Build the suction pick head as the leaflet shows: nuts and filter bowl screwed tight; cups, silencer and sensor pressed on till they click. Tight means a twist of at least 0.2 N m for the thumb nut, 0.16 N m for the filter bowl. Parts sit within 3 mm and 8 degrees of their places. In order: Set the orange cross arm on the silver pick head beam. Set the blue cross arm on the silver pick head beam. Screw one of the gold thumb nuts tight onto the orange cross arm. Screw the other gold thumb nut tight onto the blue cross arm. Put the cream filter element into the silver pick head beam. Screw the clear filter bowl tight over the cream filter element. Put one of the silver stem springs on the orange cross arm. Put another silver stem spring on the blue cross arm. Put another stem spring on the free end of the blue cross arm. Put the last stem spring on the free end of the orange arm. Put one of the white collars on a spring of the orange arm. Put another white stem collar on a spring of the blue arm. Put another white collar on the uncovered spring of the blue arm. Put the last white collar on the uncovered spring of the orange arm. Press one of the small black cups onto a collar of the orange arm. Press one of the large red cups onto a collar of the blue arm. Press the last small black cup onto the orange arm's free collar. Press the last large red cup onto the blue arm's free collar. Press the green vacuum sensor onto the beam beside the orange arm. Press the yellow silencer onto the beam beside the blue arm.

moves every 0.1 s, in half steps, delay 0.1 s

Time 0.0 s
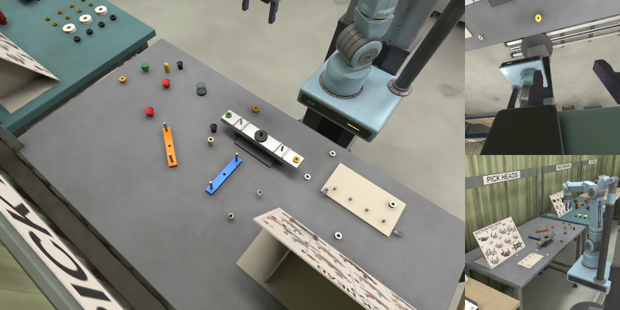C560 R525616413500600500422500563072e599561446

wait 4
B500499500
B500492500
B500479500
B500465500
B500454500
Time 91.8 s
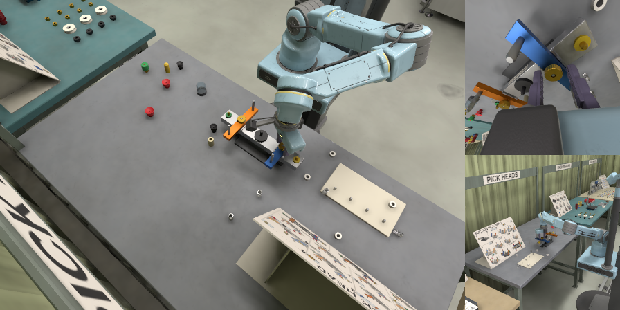C560 R535676360500600500550500413035e607620398

R489500489500396500500
R490500487502394500500
R494500485502392498500
R498498484500392498500e462454517
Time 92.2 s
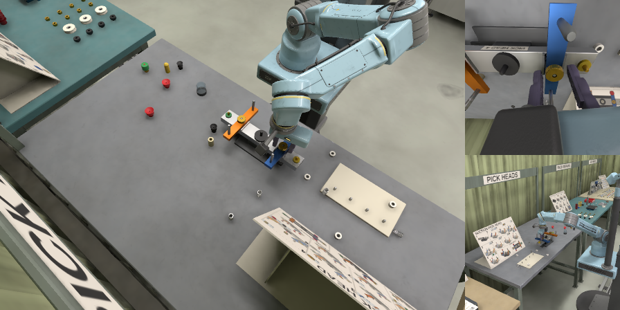C560 R533676357500600500597500476035e599608402

R500498486500394500500
R502500486502394500500
R506500485502392498500
R508500487502396498500
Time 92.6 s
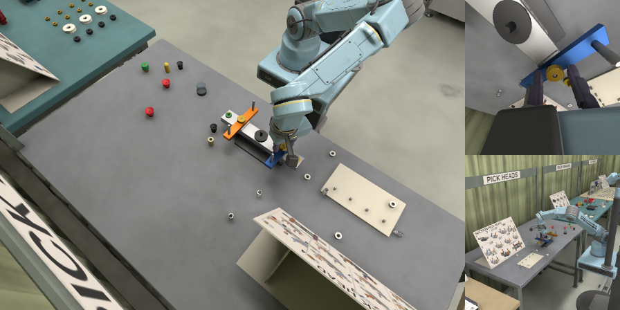C560 R534676354500600500584500554035e591599406

R513500488500394500500
R513500490500392500500
R514500496502394500500e470474518
R514500498502396500500e472476518
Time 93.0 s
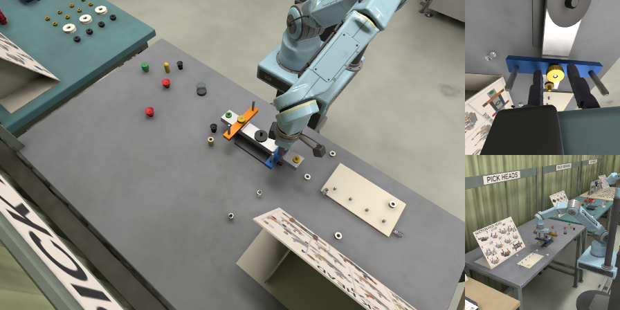C560 R537676352500600500518500598035e583592410

R516500500502394498500e470476520
R517498504502392498500e469474522
R515500508500392500500e469476522
R511500511500394500500e469476522
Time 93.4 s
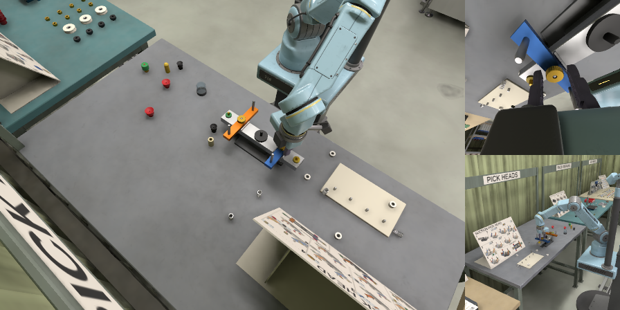C560 R540676353500600500441500581035e576586415

R510500513502394498500e466478521
R508500513502394498500e466480521
R504500516500394500500e469482522
R500500516500394500500e469484522
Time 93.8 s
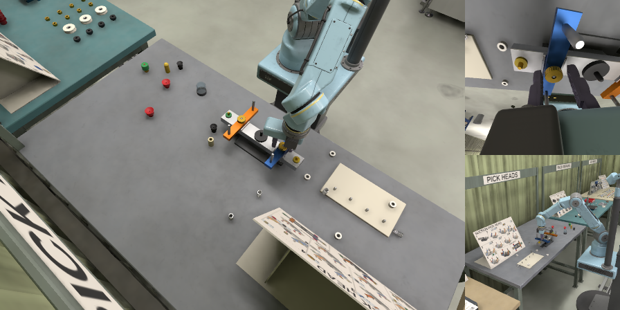C560 R542676356500600500401500513035e569582419

R498500516500392500500e464486521
R496498515500392498500e464488519
R494500513500394498500
R489500511500392500500
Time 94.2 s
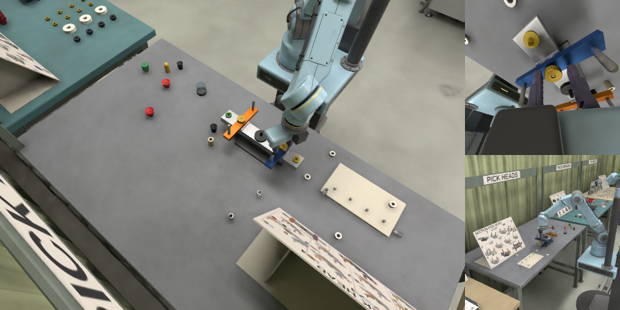C560 R541676359500600500423500437035e561579423

R487500510500394500500
R487500508500398498500
R486500504502404498500
R488500498500422500500
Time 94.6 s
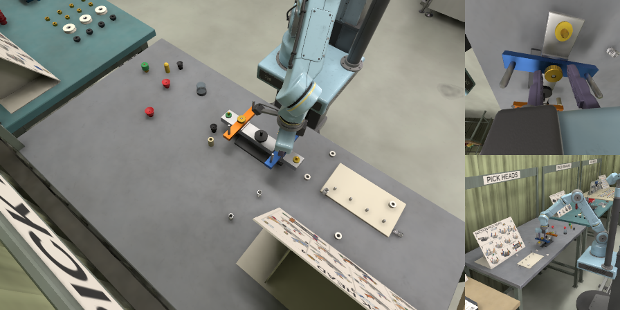C560 R538676361500600500490500401035e553579426

R493500491500444500464
R497500492500468500500
hold
hold
